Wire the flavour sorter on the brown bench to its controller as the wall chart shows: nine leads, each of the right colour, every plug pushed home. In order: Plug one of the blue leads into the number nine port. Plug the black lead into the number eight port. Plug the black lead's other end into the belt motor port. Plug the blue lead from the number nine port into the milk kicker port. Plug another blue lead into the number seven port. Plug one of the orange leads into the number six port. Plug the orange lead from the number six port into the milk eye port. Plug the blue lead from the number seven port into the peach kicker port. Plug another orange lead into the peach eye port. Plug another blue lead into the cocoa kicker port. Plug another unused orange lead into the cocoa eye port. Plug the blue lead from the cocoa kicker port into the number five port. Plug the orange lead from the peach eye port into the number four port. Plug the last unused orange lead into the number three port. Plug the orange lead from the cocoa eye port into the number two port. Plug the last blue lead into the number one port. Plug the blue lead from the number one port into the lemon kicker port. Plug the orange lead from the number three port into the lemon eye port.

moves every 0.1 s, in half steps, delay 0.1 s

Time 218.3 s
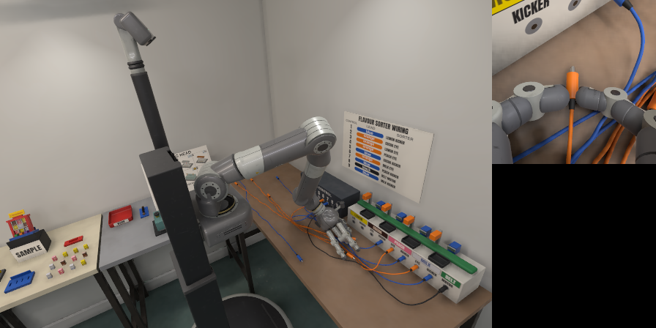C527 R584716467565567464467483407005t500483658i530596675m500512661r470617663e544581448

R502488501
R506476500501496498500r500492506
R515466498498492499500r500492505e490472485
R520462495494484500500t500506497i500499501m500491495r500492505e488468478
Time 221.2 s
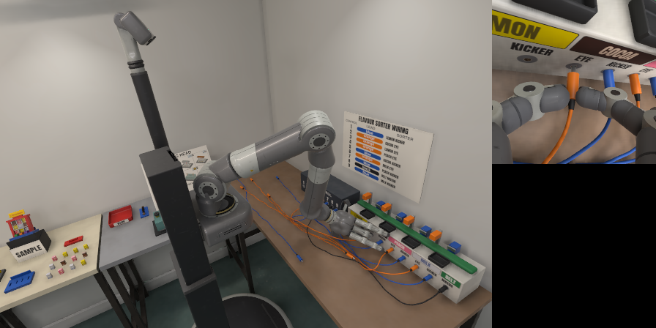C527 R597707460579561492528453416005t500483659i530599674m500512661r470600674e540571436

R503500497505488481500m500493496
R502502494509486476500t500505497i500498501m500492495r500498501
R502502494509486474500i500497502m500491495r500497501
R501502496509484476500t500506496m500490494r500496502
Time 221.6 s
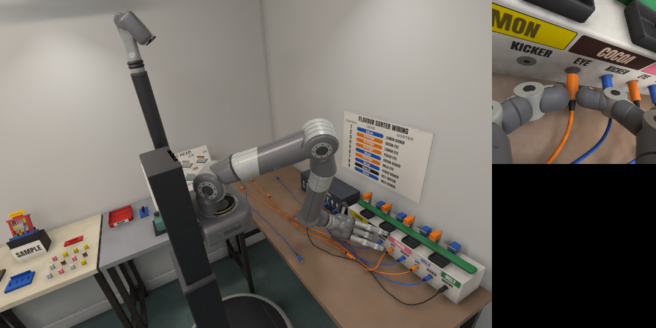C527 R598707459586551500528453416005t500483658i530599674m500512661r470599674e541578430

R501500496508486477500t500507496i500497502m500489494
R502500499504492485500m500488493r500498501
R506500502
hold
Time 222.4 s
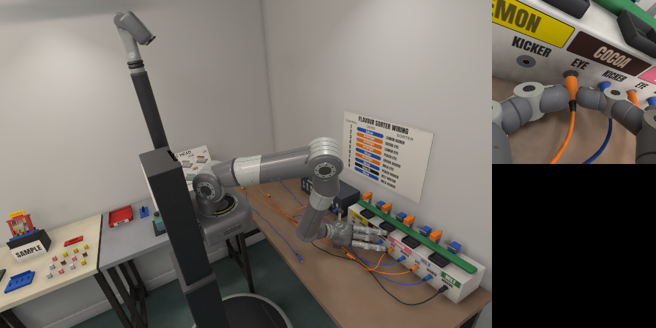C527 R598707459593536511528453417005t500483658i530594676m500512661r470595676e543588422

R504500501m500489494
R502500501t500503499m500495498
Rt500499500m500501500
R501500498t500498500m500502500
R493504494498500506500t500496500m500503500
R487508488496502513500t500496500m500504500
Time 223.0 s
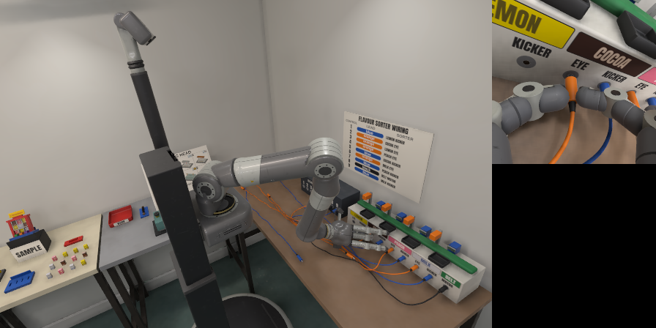C527 R598707459593536511528452417006t500483658i530594676m500512661r470595676e543588422

R485508487496504515500
R486508490494502513500t500500499i500513494m500503500r500512494
R491506493495502509500t500501500i500517491r500519489
Ri500517490r500523486
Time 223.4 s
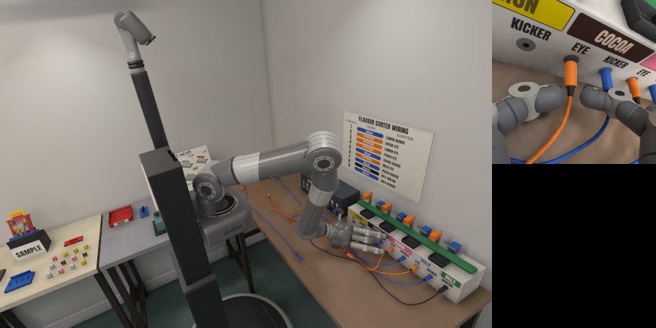C527 R595709457589545508532453418013t500479658i530597675m500516661r470597675e542583424

Rt500501500i500516489m500500499r500516489
Rt500505500i500515488m500495499r500512490
Rt500505500m500494500
Rt500505500m500495500
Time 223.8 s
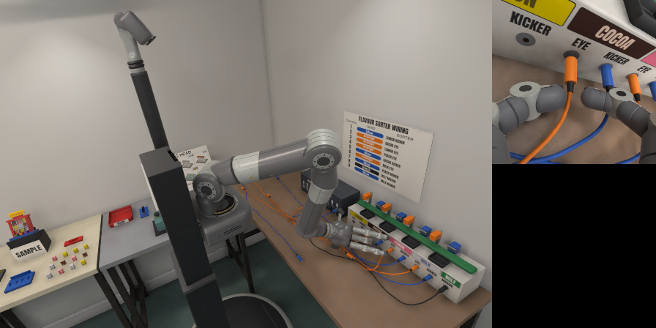C527 R595709456588547507532452418012t500481658i530619662m500516660r470619662e542582425

Rt500504500m500495500
Rt500504500m500495500
Rt500504500m500495500
Rt500505499m500499499
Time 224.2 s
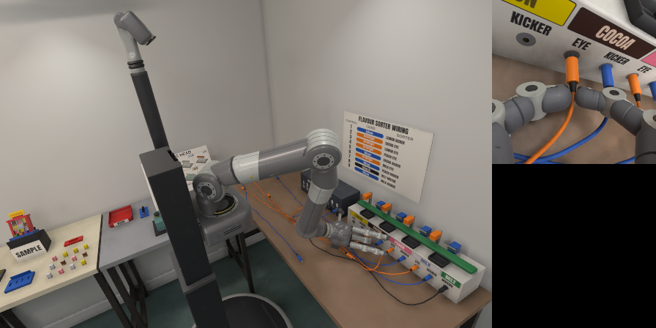C527 R595709456588547507532453418001t500486659i530624657m500510661r470620661e542582425

Rt500501498m500497498
Rt500503497i500498502m500494496r500503497
Rt500504497i500496504m500491496r500499500
Rt500504498i500494505m500492497r500498501
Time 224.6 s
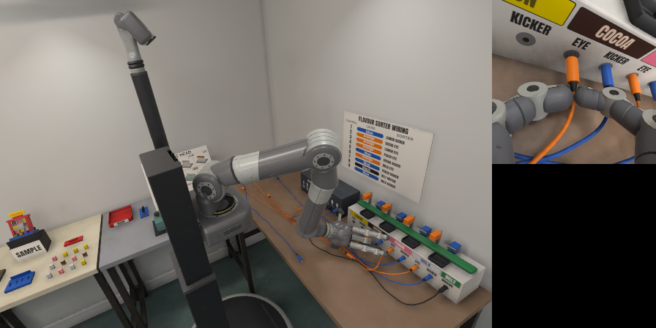C527 R595709456588547507532452418000t500486658i530624657m500510661r470619662e542582425

Ri500492506m500492496r500498502
R502500501t500505497i500492506m500491495r500499501
R503498503i500492506r500499501
R505496504t500506497i500492505m500490495r500497502
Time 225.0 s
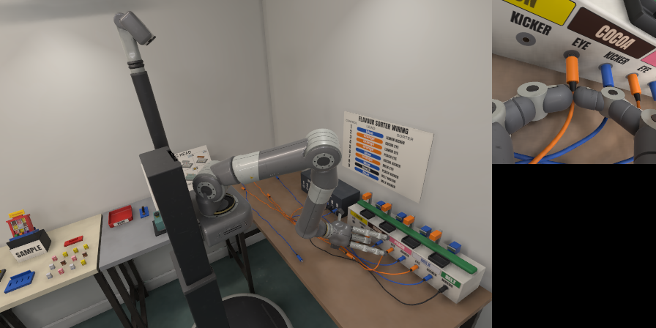C527 R595709456588547507532453418000t500486658i530616664m500509661r470614666e542582425

R509494505i500492505m500490494r500496503
R516496509i500492505r500497502
R520498510i500492504r500496502
R522498510t500506497i500492504r500498501
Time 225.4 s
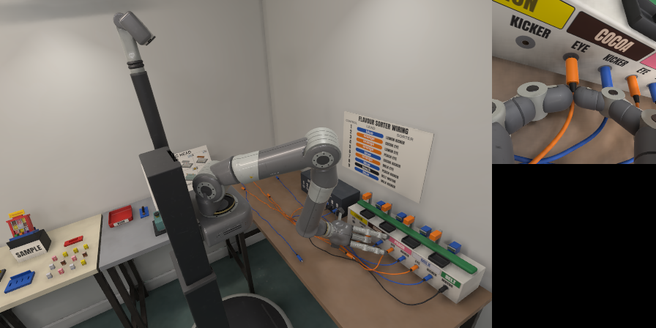C527 R595709457588547507532453418000t500486658i530606670m500510660r470611669e542582426

R519498507i500493504r500496502
R515496506r500494503
Ri500495503r500494504
Rr500494503
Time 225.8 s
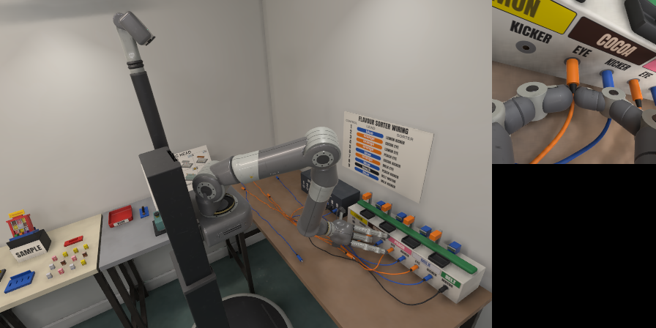C527 R597709458588547507532453418000t500486658i530598675m500510660r470605671e542582426

Ri500498501r500495502
R508498502t500503498i500507496m500493497r500503498
R501498498t500498499i500519489m500501499r500516490
R495496496t500495500i500522487m500507500r500519488
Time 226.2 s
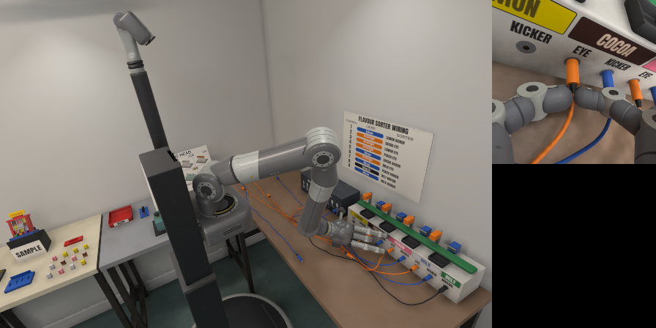C527 R597709458588547507532453418000t500486658i530596676m500510660r470600674e542582426

R490494497t500495500i500517489m500508500r500516489
R484482500500498500500t500496500i500513490r500512490
R479466507501496502500t500498500
R476450512501490502500
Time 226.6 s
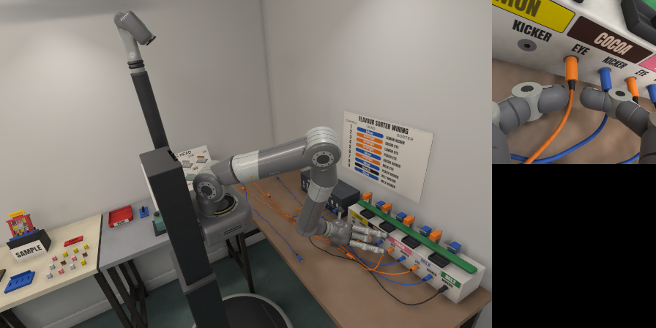C527 R594707457588547508532452418012t500481658i530619662m500516660r470620661e541580425

R468442516501484504500
R462432523500480506500i500501499r500501499
R460426530500478508500
R456422540500474508500
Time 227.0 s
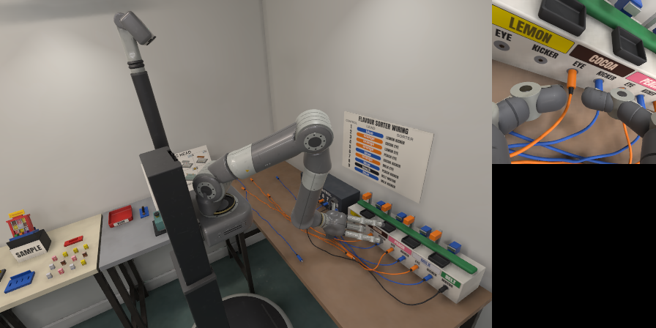C527 R588694461585549517542454422013t500481658i530624657m500517660r470624657e534564426

R454422545500474508500
R455426550500474508500m500499500
R456434552502474509500
R472460534500482506500
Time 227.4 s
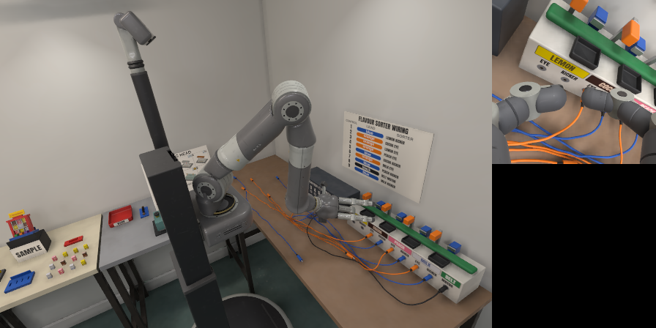C527 R578678471577554532559457431013t500480658i530624657m500517660r470624657e519543430

R492486512
hold
hold
hold
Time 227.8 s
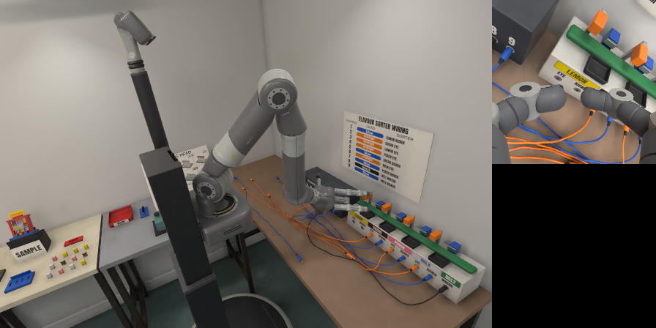C527 R574673476573556538565459436013t500480658i530624657m500517660r470624657e513537432

hold
R500502500e514502496
Re524502494
Re529502494
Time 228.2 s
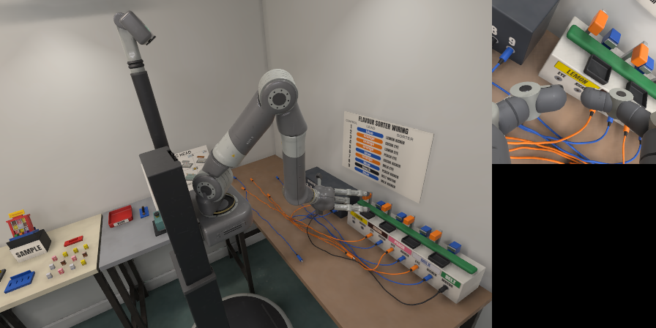C527 R574673476573556538565459436013t500480658i530624657m500517660r470624657e514537432

Re533502493
Re536502491
Re536502491
Re535504493
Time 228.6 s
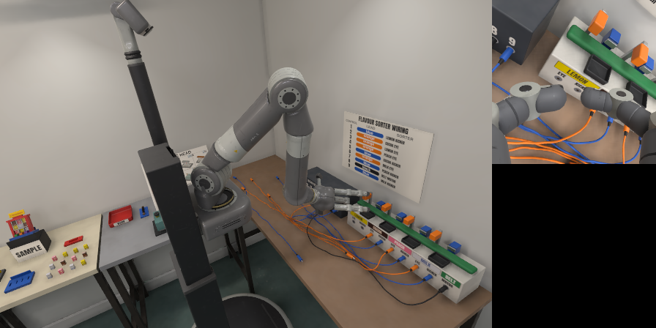C527 R574673476573556538565459436013t500480658i530624657m500517660r470624657e521537430

R500500500e531504494
Re527502493
Re522502494
Re518502497
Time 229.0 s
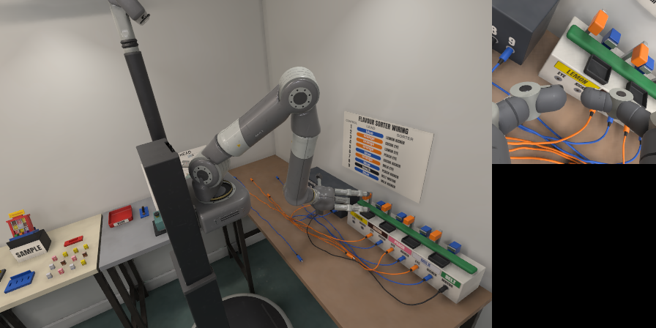C527 R574673476573556538565459436013t500480658i530624657m500517660r470624657e527537429

R500498500
Re504500499
hold
hold
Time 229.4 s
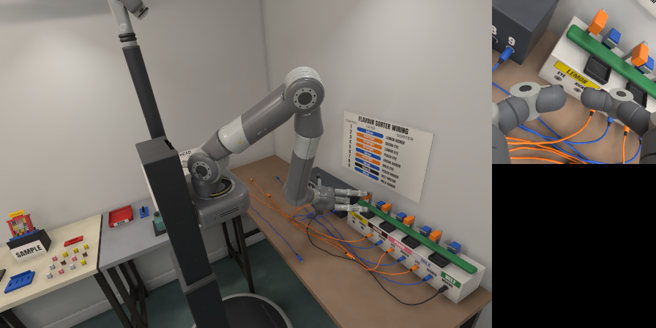C527 R574673476573556538565459436013t500480658i530624657m500517660r470624657e530537428

hold
hold
R479474529501490504500
R459448557500478506500
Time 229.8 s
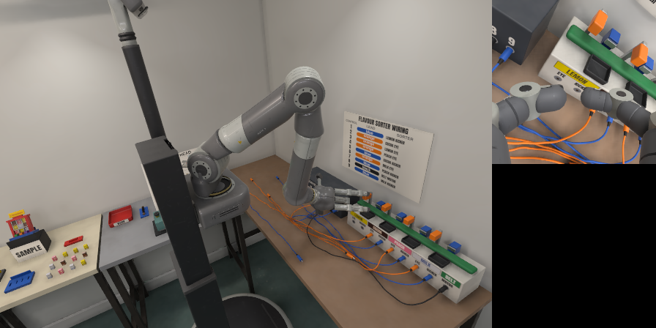C527 R574672476573557539566459437013t500480658i530624657m500517660r470624657e530537428

R451442571500474508500
R454448576502474509500
R458456577502474509500
R456462581500472508500
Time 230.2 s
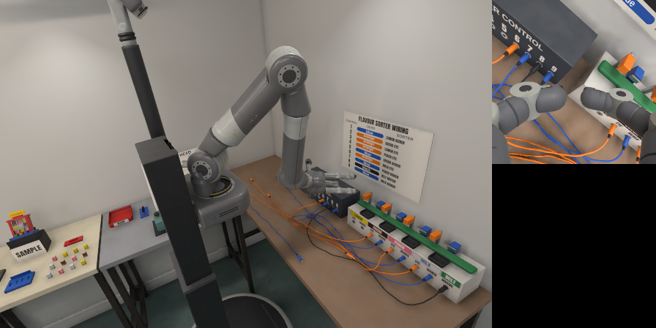C527 R563660493561560552579464450013t500480658i530624657m500517660r470624657e520524434

R453468586500472508500
R454474589502474509500
R458484590501474511500e483484533
R460490591499472510500
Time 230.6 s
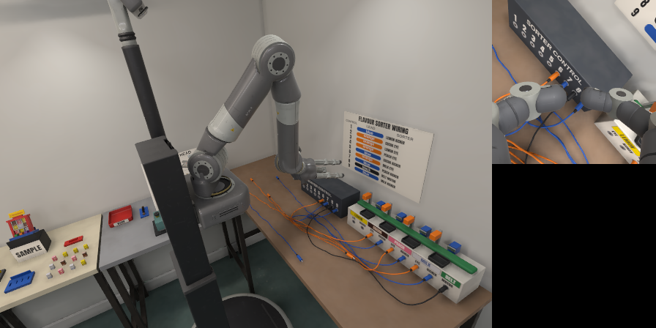C527 R553654512545563563589469467013t500480658i530624657m500517660r470624657e513516441

R460498593500472508500
R461506593502474509500
R464514592502474509500
R466518592502474509500
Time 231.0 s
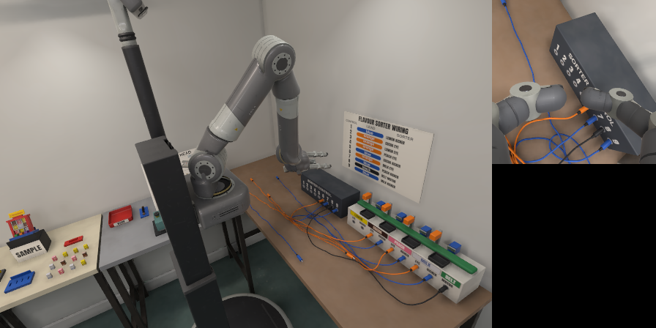C527 R544655533527566570596476486013t500480658i530624657m500517660r470624657e514516448

R466524592502474509500
R468532591500474508500e549552532
R473538590500476508500e550560537
R473542588500478506500e549566541
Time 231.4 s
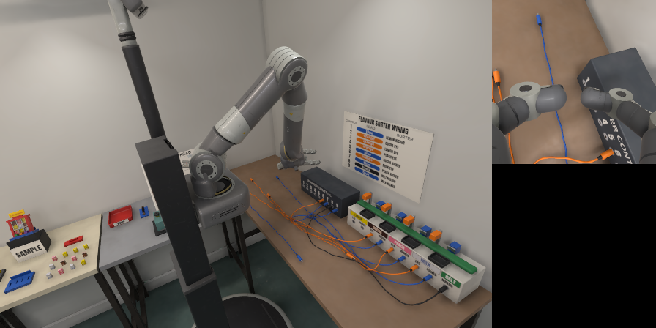C527 R536661553508567574598482505013t500480658i530624657m500517660r470624657e523526455

R472546586501488504500e532558565
R472552584e512548591
R473556582e501546600
R476558578501500498500e498550597
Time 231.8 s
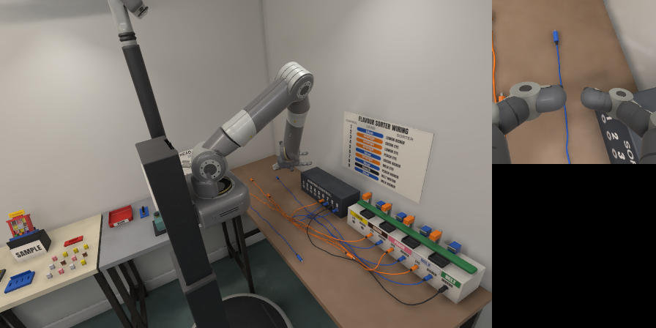C527 R529672572500567574598485513013t500480658i530624657m500517660r470624657e531539469

R479562575e494554594
R481566574
R484568572
R485568568
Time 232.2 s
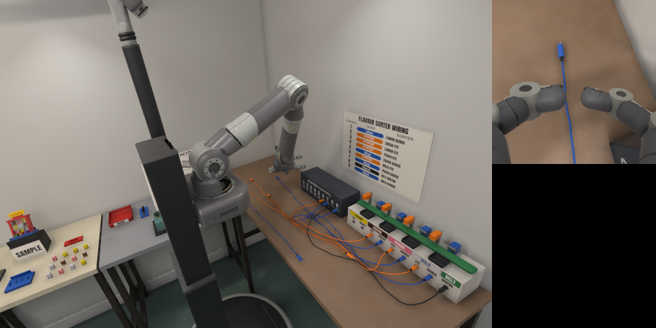C527 R525686589500567574598485514013t500480658i530624657m500517660r470624657e531551488

R487566561
R489560553
R492554543
R497544534
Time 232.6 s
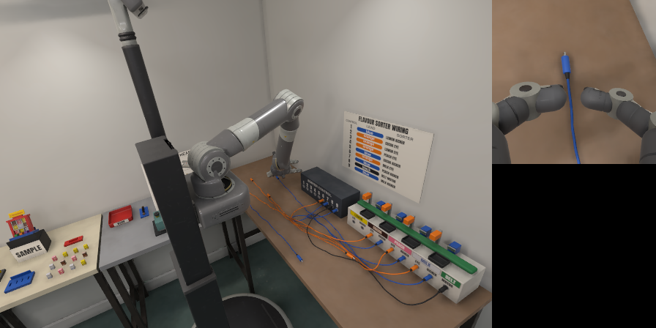C527 R521700603500567574598485514013t500480658i530624657m500517660r470624657e529567501

R499524518
hold
R502498499
hold
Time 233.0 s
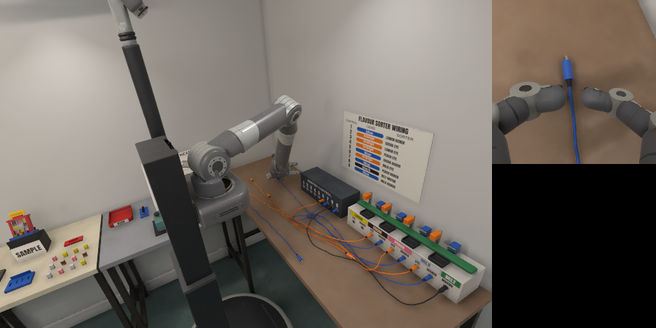C527 R521705606501567574598484513013t500480658i530624657m500517660r470624657e527573506

hold
hold
R498516514500498500500
R498530531500496500500
R498536537500494500500e496546515
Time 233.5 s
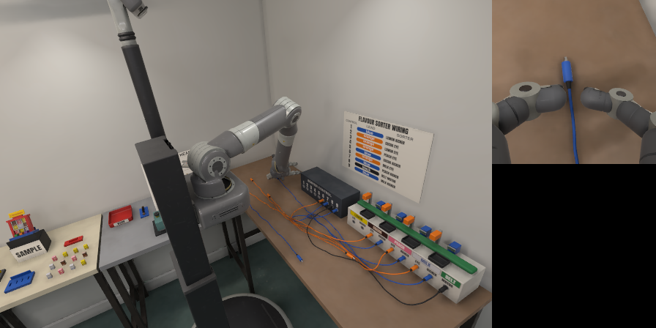C527 R521707609500567574598484514013t500480658i530624657m500517660r470624657e527575506

R499534535500494500500
R496528522
R497522510t500504500m500496500
R499514504t500505500m500495500
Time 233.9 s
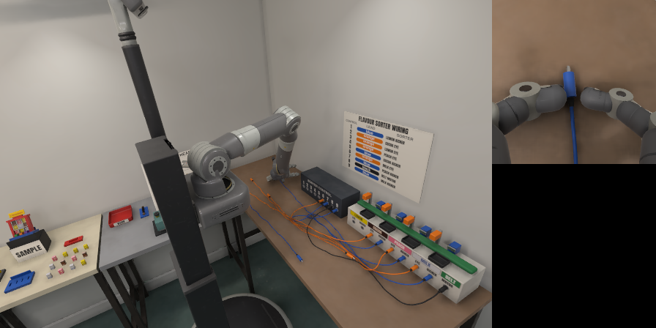C527 R520714615497567574597484518012t500480658i530624657m500516660r470624657e526585509

R500508500
R500504500t500504500m500495500
Rt500500499m500498499
R501502498t500502498i500496504m500494496r500497503
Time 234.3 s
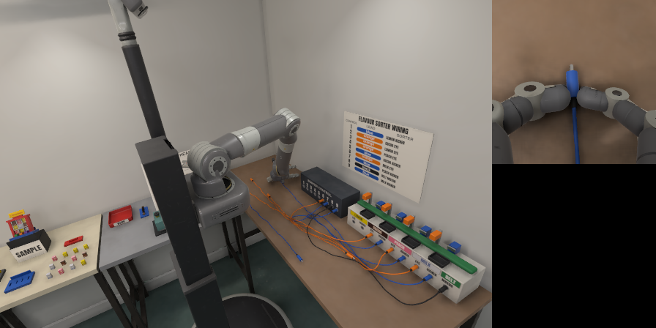C527 R520716615498567574597484517005t500484658i530624657m500513661r470624657e526587509

Rt500504497i500493506m500490494r500494505
Rt500506496i500493506m500490494r500493506
Ri500492506m500489494r500492506
Rt500507496i500492506r500492506
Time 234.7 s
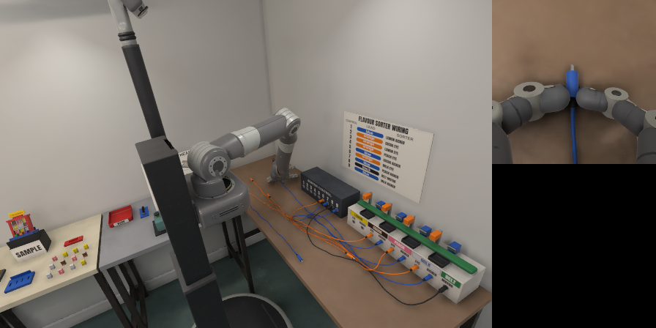C527 R520716615498567574597484517005t500484658i530618663m500512660r470619662e526587509

Ri500492506r500492506
R498500499i500492505r500492505
R498492499i500492505r500492505
R498480499i500493504r500492505
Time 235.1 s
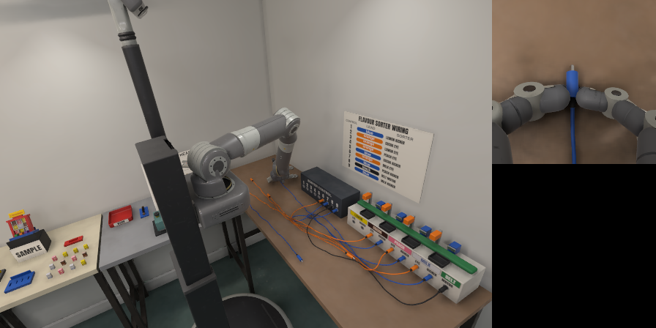C527 R520716615498567574597484517005t500484658i530608670m500512660r470613666e526587510

R498466493i500493504r500492505
R497456481i500494503r500492505
R496450463i500495502r500492505
R494450448500500500500i500496502r500492504
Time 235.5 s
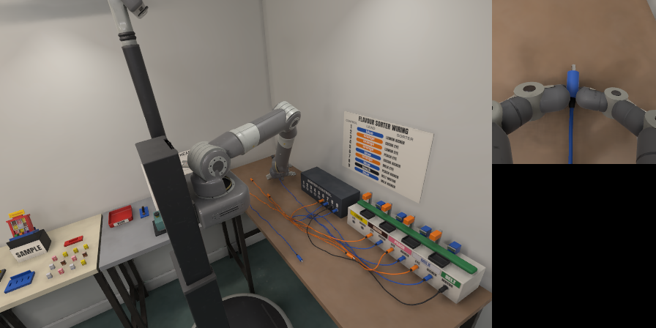C527 R520708612498567574597484517005t500484658i530600674m500512660r470603672e526580508

R494456440494510498500i500496502r500493503
R494462438488520497500
R496466441483526493500e427406540
R500472442481528493500e413412544
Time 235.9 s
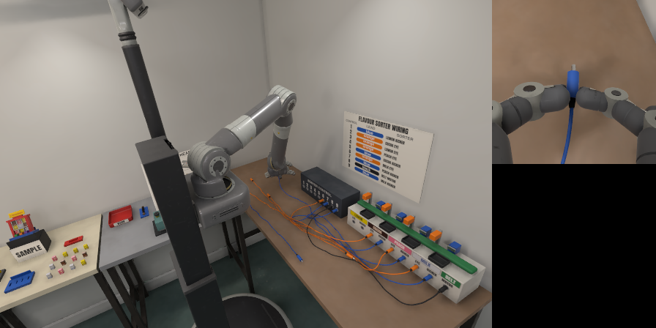C527 R519699598506571570598483508005t500484658i530596676m500512660r470595676e523563507

R502474440481530493500e410424541
R505476437483534493500e411434535
R508476434485534494500e415444528
R510478434485534494500e421452523
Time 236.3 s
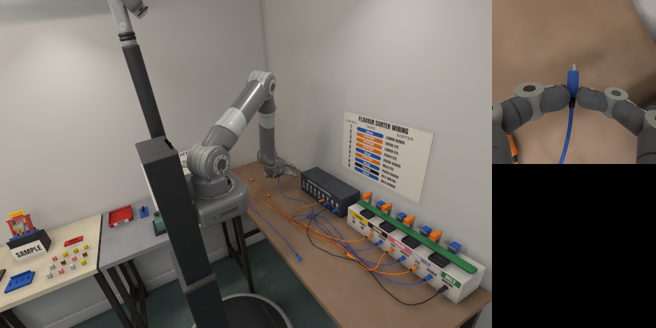C527 R520693584525578557597478488005t500484658i530595676m500512660r470595676e505546515

R515482433485536494500e425462523
R518486430487536494500e430470520
R520488429490534493500e437478518
R524490428491536493500
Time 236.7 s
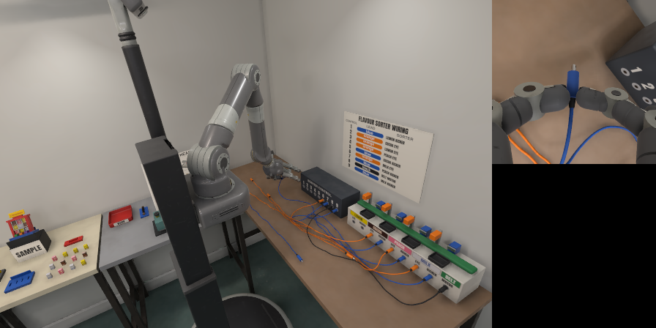C527 R524689569540581542590473466005t500484658i530595676m500512660r470595676e491537518

R530494430492536492500
R535500429492536492500
R540506430494536490500
R544510433497536489500
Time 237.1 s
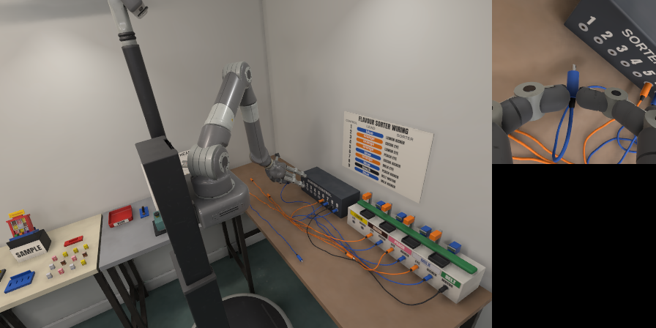C527 R531688552554581525576467444005t500484658i530595676m500512660r470595676e483535520

R549518437498534485500
R554526442499534483500
R555538451500534484500
R556546462501532482500
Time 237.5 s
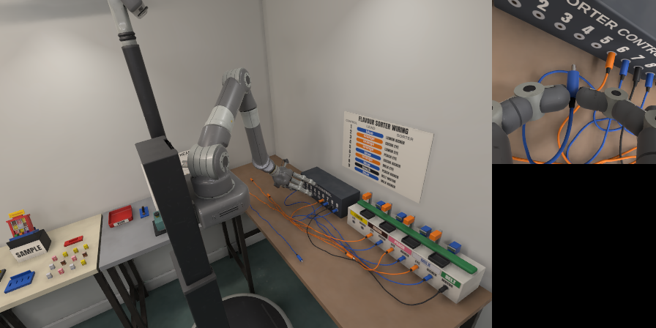C527 R542692538566575509556459428005t500484658i530595676m500512660r470595676e481542526

R551552475501528482500
R543552487501522482500
R532550497500518484500
R522544504500516485500
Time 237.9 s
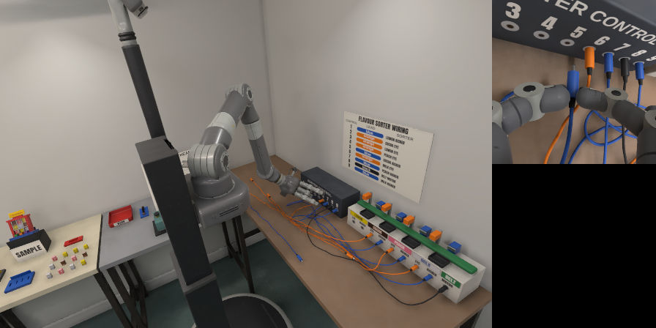C527 R553703533576565496535454418005t500484658i530595676m500512660r470595676e481559534

R511526505
R501508502501502496500
hold
hold
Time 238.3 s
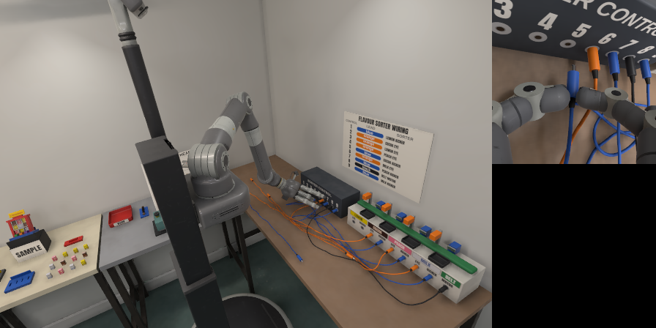C527 R555707534579561492528453416005t500484658i530595676m500512660r470595676e479568538

R507502506
R515502513
R518502516501502498500
R518500516
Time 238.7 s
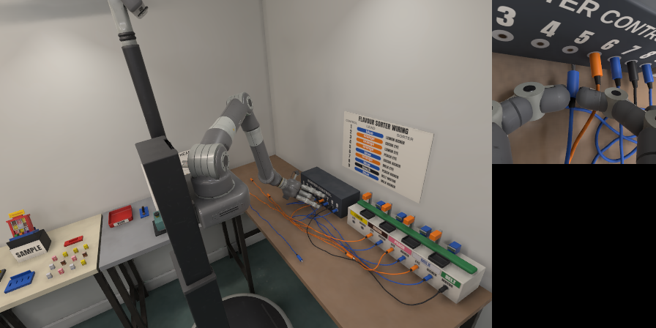C527 R557707535579561492528453416005t500484658i530595676m500512660r470595676e480569538

R514500510
R511498505
R508500502
R507500504501498498500
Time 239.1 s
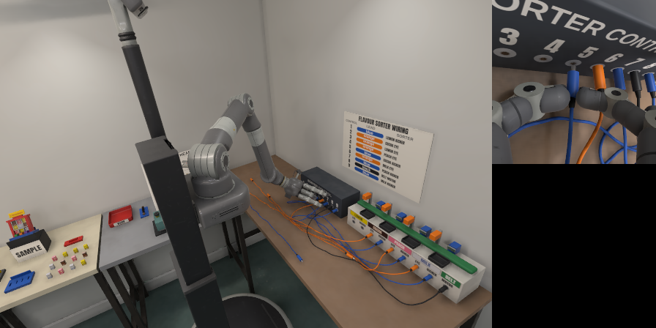C527 R560708537579560491527453416005t500484658i530595676m500512660r470595676e481570538

R504500499503492488500i500499500m500490495
R503500497506486479500
R502502494509484476500
R501502496509482476500
